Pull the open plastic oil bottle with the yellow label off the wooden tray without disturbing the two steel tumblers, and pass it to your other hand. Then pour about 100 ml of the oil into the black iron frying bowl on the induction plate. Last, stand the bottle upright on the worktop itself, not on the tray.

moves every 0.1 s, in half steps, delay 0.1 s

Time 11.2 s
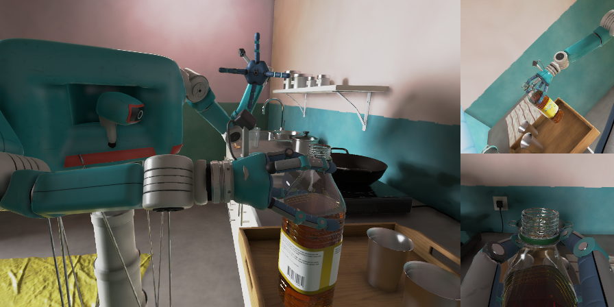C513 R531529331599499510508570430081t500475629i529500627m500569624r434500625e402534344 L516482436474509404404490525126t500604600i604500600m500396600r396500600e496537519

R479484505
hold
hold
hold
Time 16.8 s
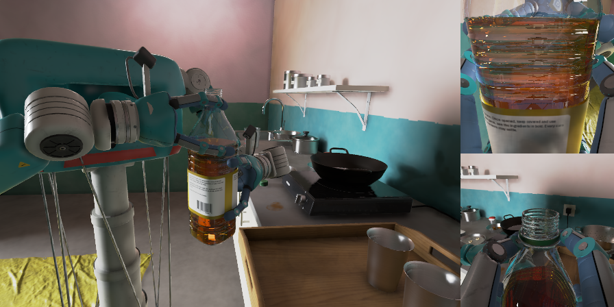C513 R491509350584500554538571441080t500475629i529500627m500569625r434500626e376538325 L492539352432498426450427548115t500562623i571500623m500434623r437500623e503556462

Lt500498500
Lt500499500i494500502m500506501r506500501
Lt500496501i488500503m500512502r512500502
Lt500492502i483500504m500517503r517500502
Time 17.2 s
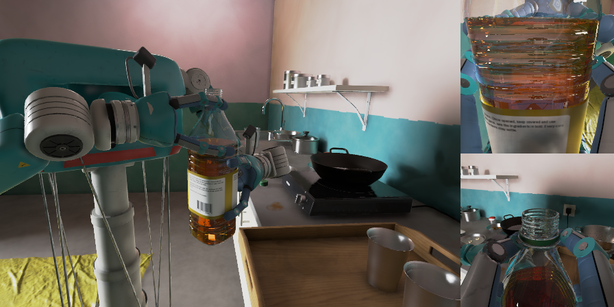C513 R491509350584500554538571441080t500475629i529500627m500569625r434500626e376538325 L492539352432498426450427548113t500561623i569500624m500435623r438500623e503556462

Li487500503r514500501
Lt500493501i490500502r513500501
Lr513500501
Rm500494502r505500501 Lt500494500m500511501
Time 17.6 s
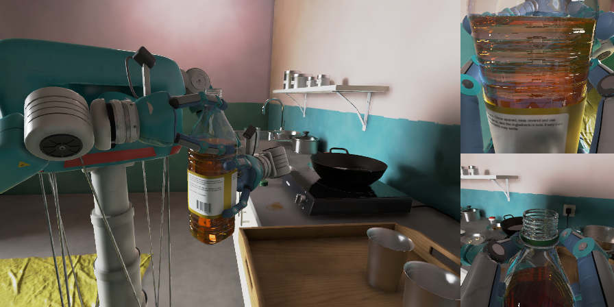C513 R491509350584500554538571440077t500476629i528500627m500566626r436500626e376538325 L492539352432498426451427547104t500558625i563500625m500440624r442500624e503556462

Rm500495501r505500501
Rm499496501r505500501 Li493501502m499510501r512501501
Ri496499499m499496501 Li493501502m499510501r512501501
Ri496499499m499497501r505501501 Li494501502m499510501r512501501
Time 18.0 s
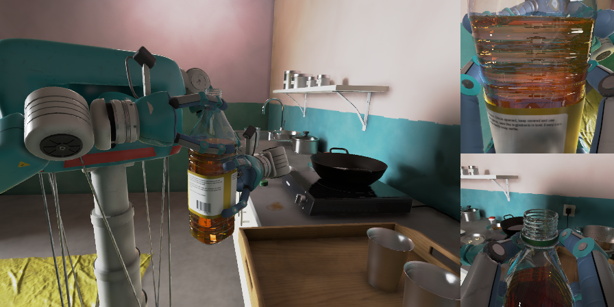C513 R491509350584500554538571440075t500476629i528500627m500565626r437500626e376538325 L492539352432498426450427547102t500557624i562500625m500441624r443500624e503556462

L495498502i493501501m499510501r512501501
L495494502i493501501m499510501r511501501
L495490502i493501501m498510501r511501501
L495490502i494501501m498510501r511502501
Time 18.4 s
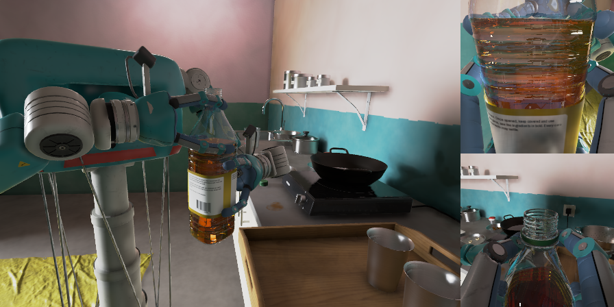C513 R491508350584500554538571440075t500476629i528500627m500565626r438500626e376538325 L492538352432498426450427547102t500557624i561500625m500441624r443500624e503556462

Li495502501m498510501r511502501
Li495502501m498510501r511502501
Li496502501m498510501r511502501
Rt500492499i508500500m500501500r500500501 Li496502501m498510501r511502501
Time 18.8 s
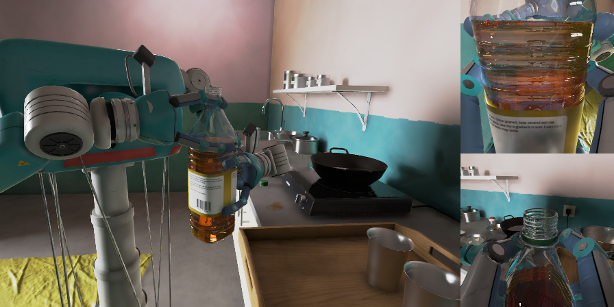C513 R491508350584500554538571441076t500476629i528500627m500565626r438500626e376538325 L492538352432498426450427547102t500556624i561500625m500441624r444500624e504556462

Rt500493499i511500502m500509497r492500498 Li496502501m498510501r511502501
Rt500490500i511500501m500511496r489500496 Li496502501m497510501r511502501
Rt500486500i511500501m500511496r489500496 Li496502501m497510501r511502501
R494502503t500489499i506500499m500510495r489500495 Li496502501m497510501r512502501
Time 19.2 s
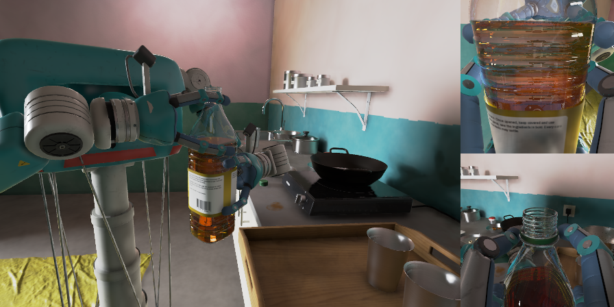C513 R491508350584500554538571440092t500467628i538500628m500573623r430500624e376538325 L492538352432498426450427548102t500556624i561500625m500441624r444500625e504556462

Rt500493498i504500499m500509495r491500496 Li496502501m497510502r512502501
Rt500495497i504500498r491500496 Li496502501m497510502r512502501
Rt500493497i504500498r494500497 Lt499495501i496502501m497511502r512502501
Rt500492497i504500498m500501499 Li496502501m497511501r512502501
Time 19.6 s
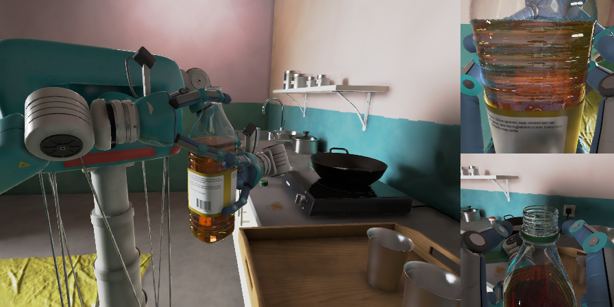C513 R491509350584500554538571441112t500457626i543500627m500582619r419500619e376538325 L492538352432498426450427548103t500556624i562500625m500440625r444500625e504556462

Rt500491498i504500498 Lt499495501i496502501m497511501r512502501
Ri504500498 Li496502501m497511501r512502501
Rt500498499i505500498 Li497502501m497510501r512502501
Rt500501499i506500498 Lt499495500i497502501m497510501r512502500
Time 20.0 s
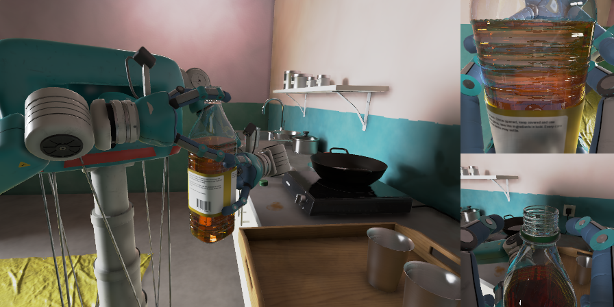C513 R491509350584500554538571441121t500448624i548500625m500583618r418500618e376538325 L492538352432498426450427548102t500556625i562500625m500440625r444500625e504556462

R491498500t500502499 Lt499495500i497502500m497510501r512502500
R479494493t500502499 Lt499495500i497502500m497510501r512502500
R464490483 L494498503i497502500m496511501r512502500
R443486467 L499498511502500501500t499495501i497502501m496511501r512502501
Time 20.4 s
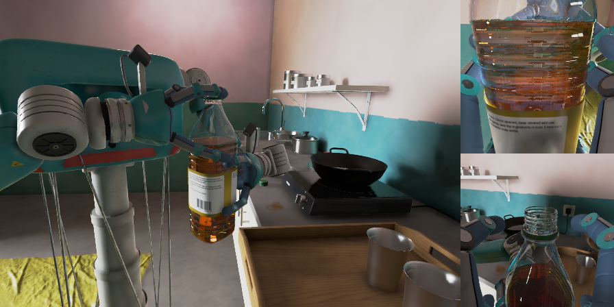C513 R489508349584500554538571440119t500450623i553500623m500583618r417500618e375538325 L492538352432498426450427548102t500556624i562500625m500440624r444500624e504556462

R426482456t500501500 L504498522503498504500t499495501i497502501m496511501r512502501
R416480453 L513498539503496506500t499495501i497502501m496510501r512502501
R413482451 L523496555505494512500i497502501m496510502r512502501
R414484452 L530496572508492515500t499495500i497502500m496510501r513502500
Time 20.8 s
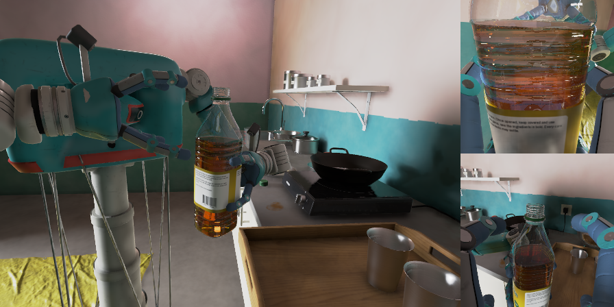C513 R474504339584500554538571440118t500451622i553500623m500583618r417500618e363539321 L495538358434497425453424545102t500556625i562500625m500440624r444500625e503556466

R419486452 L536498582509490518500t499495500i497502500m496511501r513502500
R436488464 L539500589509490518500t499495500i497502500m496511501r513502500
R454492476 L541500590509492518500t499495500i497502501m496511501r512502500
R477496488 L539500589508492520500t499495500i497502501m496511501r512502500
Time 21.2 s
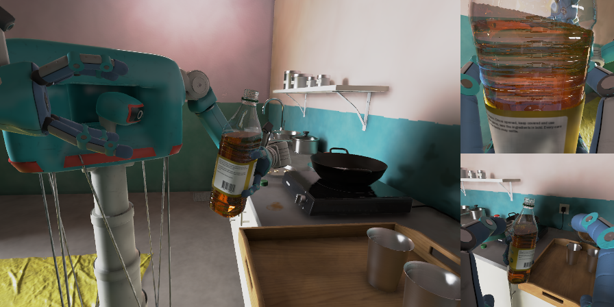C513 R459501330584500554538571440118t500451622i553500623m500583618r417500618e350539319 L504537376440493420461416537102t500556625i562500625m500440624r444500624e501556483

R490500497 L540500587508490520500i497502501m496511501r512502500
L539500589509490518500t499496501i497502501m496511502r512502501
R495500502 L539498589508490520500t499496501i497502501m496511502r513502501
L539498589509490521500t499495501i497502501m496511502r512502501
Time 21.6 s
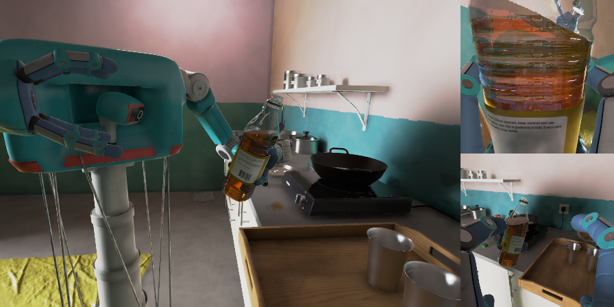C513 R458501329584500554538571440118t500451622i553500623m500583618r417500618e348539319 L514538396448490415471409529103t500556625i562500625m500440624r444500624e495552499

L542500588509490521500t499495501i497502501m496511502r513502501
L543500586508490523500t499495500i497501501m496511501r513502501
L545498585510488524500t499495500i497501501m496512501r513502501
L546496583512488524500t499495500i496501501m496512501r512502501
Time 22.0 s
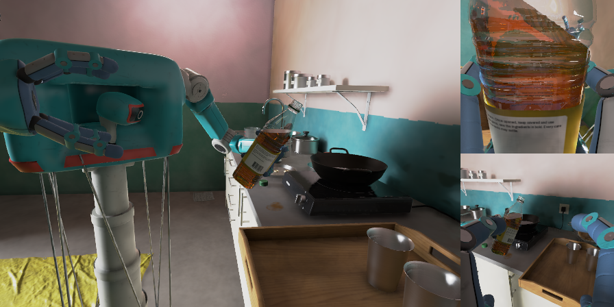C513 R458501329584500554538571440118t500451622i553500623m500583618r417500618e348539319 L525538415457488411485403520103t500556625i563500625m500440624r444500625e489547512

L547496582511488526500t499496501i496501501m496512502r512502501
L550496581511488526500t499496501i496501501m496512502r513502501
L550496581511488526500t499496501i496501501m496512502r513502501
L550496581511486526500t499495500i496501501m496512501r512502500
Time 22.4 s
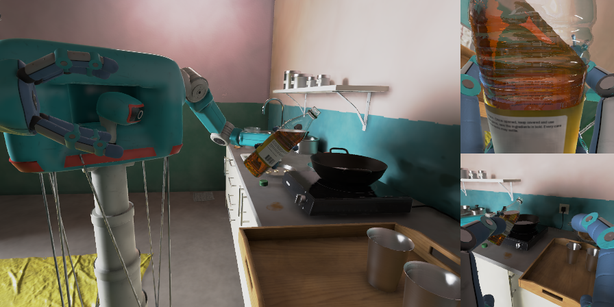C513 R458501329584500554538571440118t500451622i553500623m500583618r417500618e348539319 L537538433468489406503401510103t500556625i563500625m500440624r445500625e487540521

L550496581513486527500t499495500i496501501m496512501r512502500
L548496580512486529500t499495500i496501501m496512501r512502500
L546496576512486529500t499496500i496501501m496512501r512502500
L539496564513486527500i496501501m496512502r512502501
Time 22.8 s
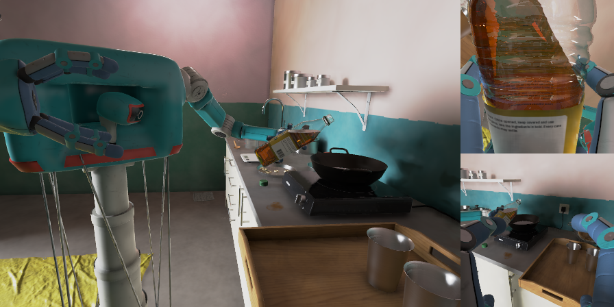C513 R458501329584500554538571440118t500451622i553500623m500583618r417500618e348538319 L549537451480493402523403503103t500556625i563500625m500440624r445500625e487533527

L529496552513486527500i496501501m496512502r512502501
L516496533510486524500t499496501i496501501m496512502r512502501
L506496519508490520500t500495500i486500501m500516500r513500499
L500496509506494514500t500493499
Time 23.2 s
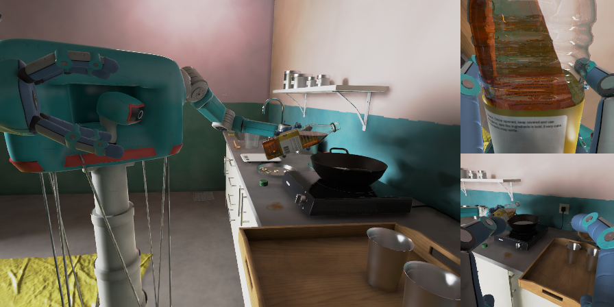C513 R458501329584500554538571440118t500451622i553500623m500583618r417500618e348539319 L556537461491499400541409498103t500556625i563500625m500440624r445500625e487526531

L497496505504496509500
Lt500492500i486500501m500516501r514500500
Lt500492500m500517501r515500500
L494498499i485500501
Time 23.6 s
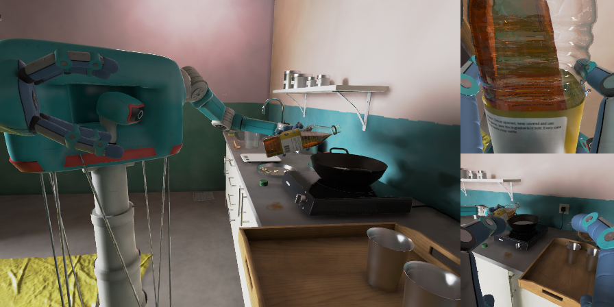C513 R458501329584500554538571440118t500451622i553500623m500583618r417500618e348539319 L557537462493501400547412496101t500555624i561500624m500440624r445500624e486524533

hold
hold
hold
R491500500
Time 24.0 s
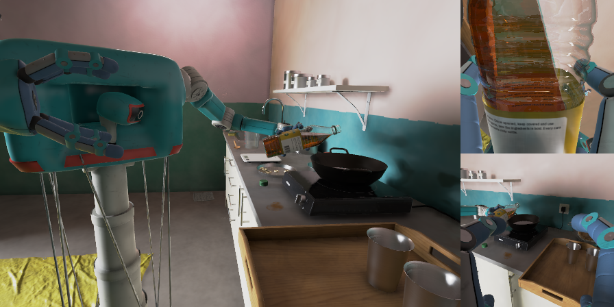C513 R458501329584500554538571440118t500451622i553500623m500583618r417500618e348539319 L557537461493501400546411496101t500555624i561500624m500440624r445500624e486524533

L491498500e534500482
R492500498
hold
hold
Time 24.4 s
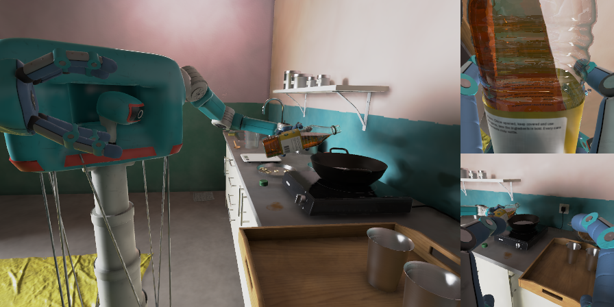C513 R457501329584500554538571440118t500451622i553500623m500583618r417500618e348538319 L557537461493501400546411496101t500555624i561500624m500440624r445500624e486523533

hold
hold
L493496501
hold
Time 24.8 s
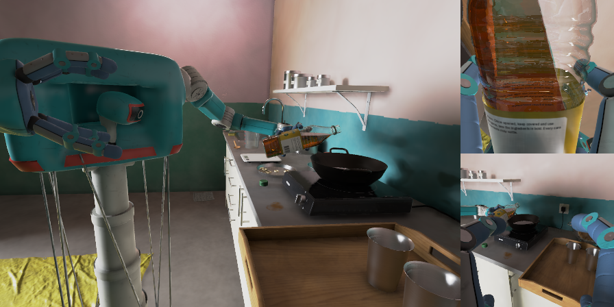C513 R457501329584500554538571440118t500451622i553500623m500583618r417500618e348538319 L557537461493501400546411496101t500555624i561500624m500440624r445500624e486523533

hold
hold
hold
hold
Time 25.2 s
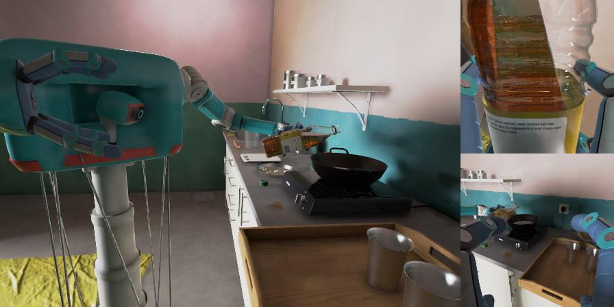C513 R458501329584500554538571440118t500451622i553500623m500583618r417500618e348538319 L557537461493501400546411496101t500555624i561500624m500440624r445500624e486523533

hold
hold
L494496499501498503500
L494496499500498504500
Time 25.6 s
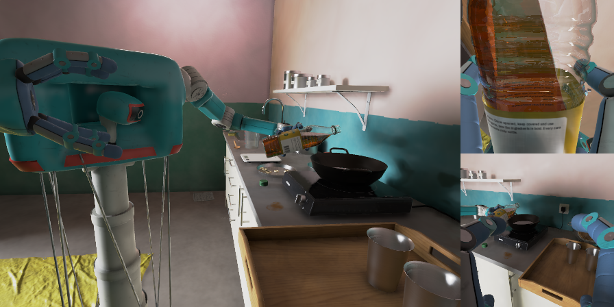C513 R458501329584500554538571440118t500451622i553500623m500583618r417500618e348538319 L557537461493501400546412496101t500555624i561500624m500440624r445500624e486523533

L493496501501500507500
L493496501500500509500
L493496501501500512500
L494496499500500513500
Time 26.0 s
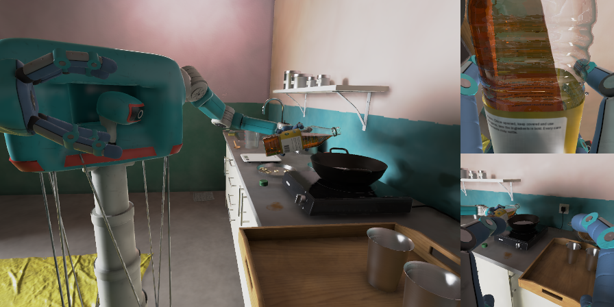C513 R458501329584500554538571440118t500451622i553500623m500583618r417500618e348538319 L557537461494501400552414496101t500555624i561500624m500440624r445500624e486522533

L494496499500500513500
L494496499501500512500
L493496501501500507500
L493496501500500504500
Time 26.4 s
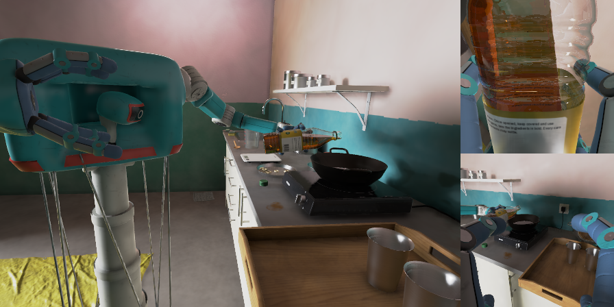C513 R458501329584500554538571440118t500451622i553500623m500583618r417500618e348538319 L557537461494501400559420496101t500555624i561500624m500440624r445500624e486521534

hold
hold
hold
hold
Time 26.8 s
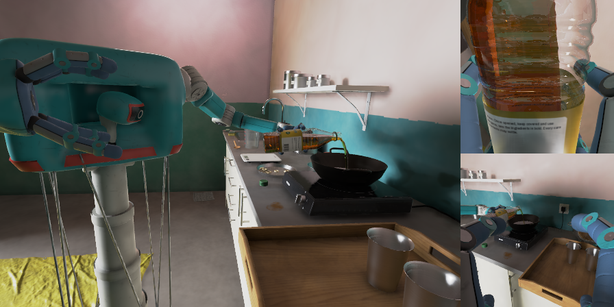C513 R458501329584500554538571440118t500451622i553500623m500583618r417500618e348538319 L557537461494501400561421496101t500555624i561500624m500440624r445500624e486521534

hold
hold
hold
hold
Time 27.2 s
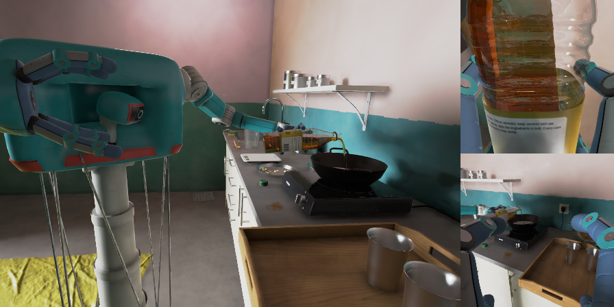C513 R458501329584500554538571440118t500451622i553500623m500583618r417500618e348538319 L557537461494501400560420496101t500555624i561500624m500440624r445500624e486521534

hold
hold
hold
hold
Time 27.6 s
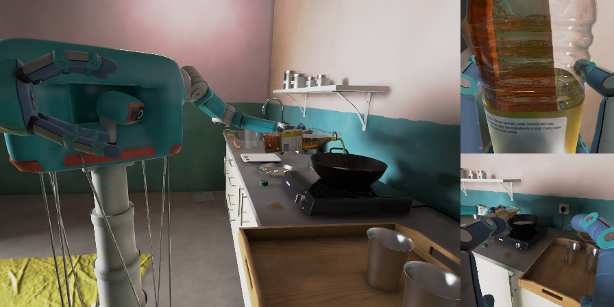C513 R458501329584500554538571440118t500451622i553500623m500583618r417500618e348538319 L557537461494501400560420496101t500555624i561500624m500440624r445500624e486521534

hold
hold
hold
hold
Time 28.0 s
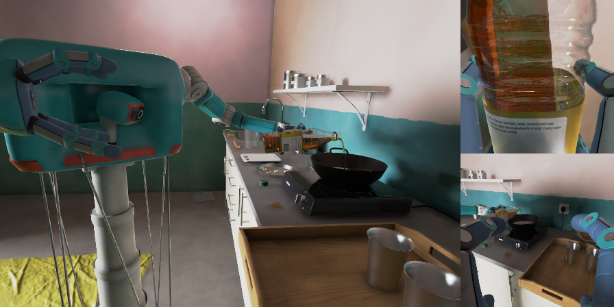C513 R457501329584500554538571440118t500451622i553500623m500583618r417500618e348538319 L557537461494501400560420496101t500555624i561500624m500440624r445500624e486521534

hold
hold
hold
hold
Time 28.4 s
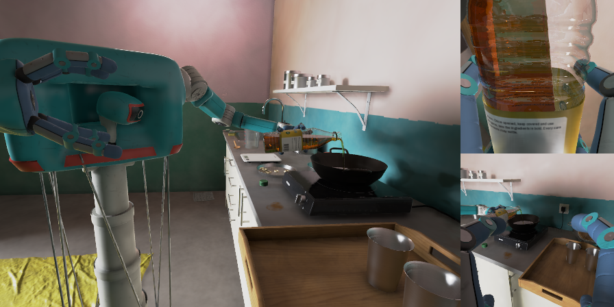C513 R457501329584500554538571440118t500451622i553500623m500583618r417500618e348538319 L557537461494501400560420496101t500555624i561500624m500440624r445500624e486521534

hold
hold
hold
hold
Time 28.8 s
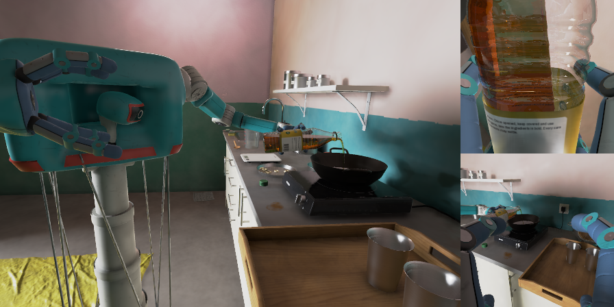C513 R457501329584500554538571440118t500451622i553500623m500583618r417500618e348538319 L557537461494501400560420496101t500555624i561500624m500440624r445500624e486521534

hold
hold
hold
hold
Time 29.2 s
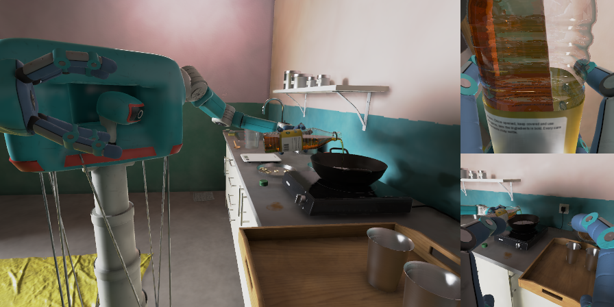C513 R457501329584500554538571440118t500451622i553500623m500583618r417500618e348538319 L557537461494501400560420496101t500555624i561500624m500440624r445500624e486521534

hold
hold
hold
hold
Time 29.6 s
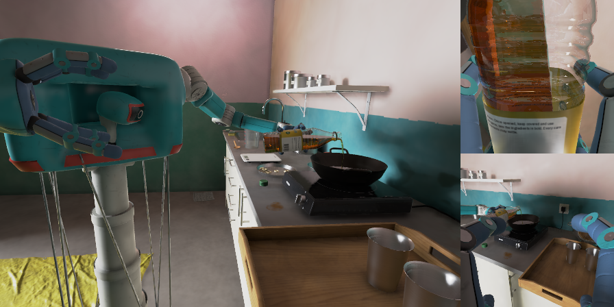C513 R457501329584500554538571440118t500451622i553500623m500583618r417500618e348538319 L557537461494501400560420496101t500555624i561500624m500440624r445500624e486521534

hold
hold
L495498502500500496500
L495498502499500488500
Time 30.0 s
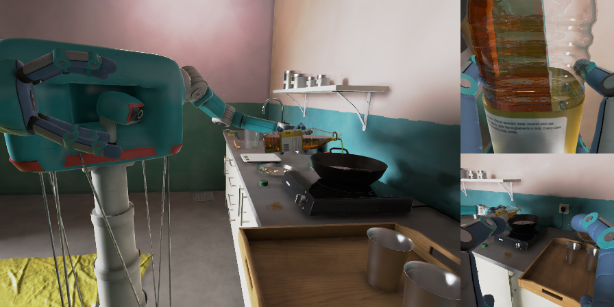C513 R457501329584500554538571440118t500451622i553500623m500583618r417500618e348538319 L557537461494501400560420496101t500555624i561500624m500440624r445500624e486521534

L493496501500498479500
L492496498500498470500
R493500501 L488498496500498466500
L485498494500496466500
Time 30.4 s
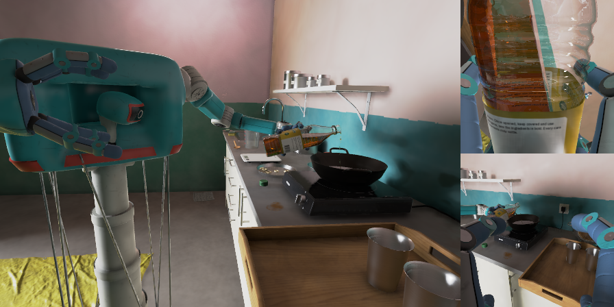C513 R457501329584500554538571440118t500451622i553500623m500583618r417500618e348538319 L557537461495502400545411496101t500555624i561500624m500440624r445500624e485523534

L477498492500496466500
L473498490500496466500
L469498486500498466500
L468496483500498466500
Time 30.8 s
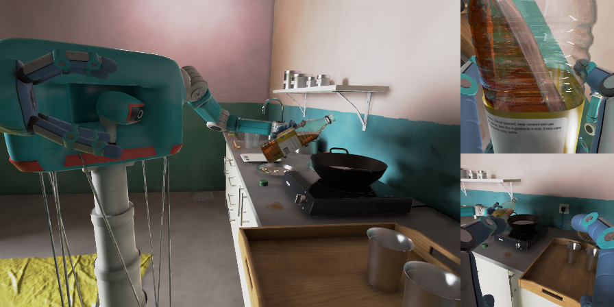C513 R457501329584500554538571440118t500451622i553500623m500583618r417500618e348538319 L553537459499504400520402496101t500555624i561500624m500440624r445500624e480526533

L466496482500498466500
L465498484500496466500
L465500484500496466500
L466502482499498468500
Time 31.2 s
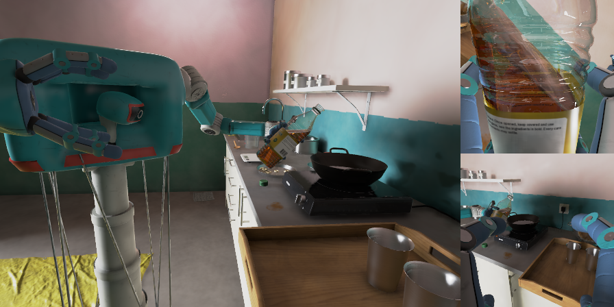C513 R457501329584500554538571440118t500451622i553500623m500583618r417500618e348538319 L547537454502504400493400496101t500555624i561500624m500440624r445500624e473531533

L468506483499498468500
L471510482500498466500e512528477
L474518481500496466500e514532474
L476526481500496466500e514538469
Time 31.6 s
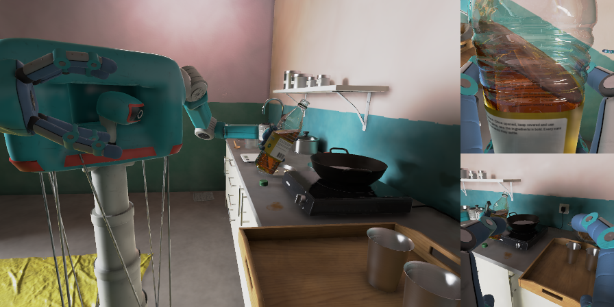C513 R457501329584500554538571440118t500451622i553500623m500583618r417500618e348538319 L542539450505504400468406495101t500555624i560500624m500441624r445500624e466536530

L478530482500498466500e515540463
L481534481500498466500e517542459
L481542481500498466500e516544457
L480550483502498467500e515544456
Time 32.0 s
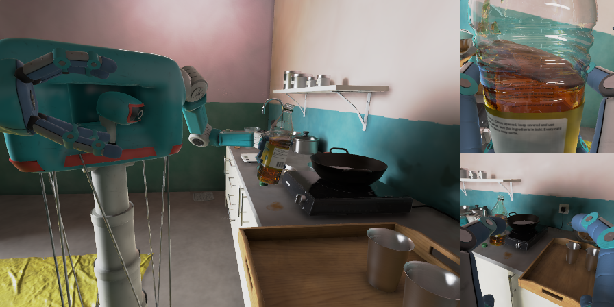C513 R457501329584500554538571440118t500451622i553500623m500583618r417500618e348538319 L538547446509502400444417494100t500555624i560500624m500441624r445500624e461543525

L484558487501498473500e517540455
L487562491499498481500e523536456
L489550494499500488500t500492500i486500501m500518500r516500499
L493532496501500494500
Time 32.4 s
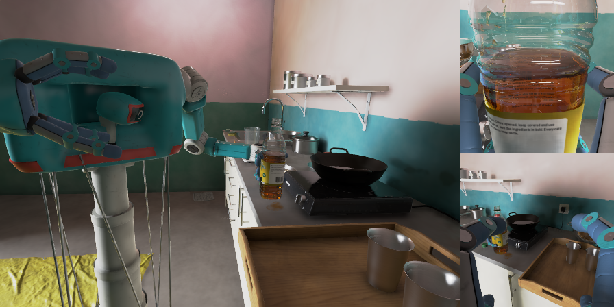C513 R457501329584500554538571440118t500451622i553500623m500583618r417500618e348538319 L536560443511500401430429492100t500555624i560500624m500441624r445500624e456551517

L494514499
L495502502
hold
hold
